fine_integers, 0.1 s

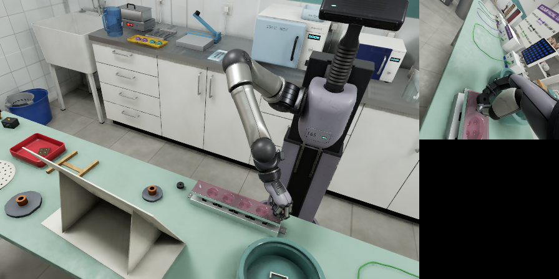R 468 -49 80, 0 0 -100, 54 84 0, 21, tips 12 21 105, 20 55 105, 4 53 104, -8 37 47. Base. Camera 1069 -37 765, -73 -31 -61, -42 91 5
46777,-4928,7961,-8765,-30159,39,2059,1234,2098,10461,1978,5524,10464,434,5312,10382,-837,3658,4712,0,0,0

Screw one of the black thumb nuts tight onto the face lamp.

46924,-4983,7919,162,-31412,22,2569,1234,1898,10361,1978,5924,10464,434,5712,10382,-836,3666,4715,1,3,-1
